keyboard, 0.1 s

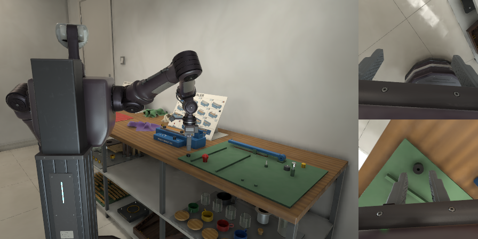R 56 416 1141, 0 100 0, 1 0 100, 33. L -639 589 1470, 0 100 0, 100 0 7, 110. Base. Camera 1237, 0 23 97, 100 -2 0

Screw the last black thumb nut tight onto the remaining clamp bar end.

R> f7
